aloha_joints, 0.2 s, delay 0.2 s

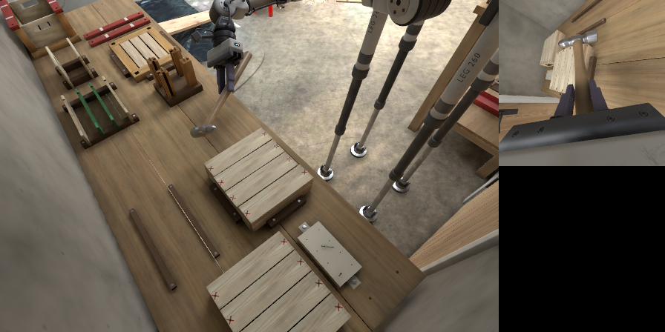R joints 105 75 -89 105 -54 64 -20, 655 -228 146, 49 69 -53, 36 -72 -60, 28. Torso joints 655. Base. Camera 932 329 686, -27 -47 -84, -81 59 -7
[1.826, 1.302, -1.546, 1.834, -0.944, 1.122, -0.354, 0.25, 0.655, 0.000, 0.000, 0.000]

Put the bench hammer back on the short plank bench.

[1.786, 1.365, -1.564, 1.877, -1.190, 0.916, -0.333, 0.00, 0.656, 0.000, 0.000, 0.000]
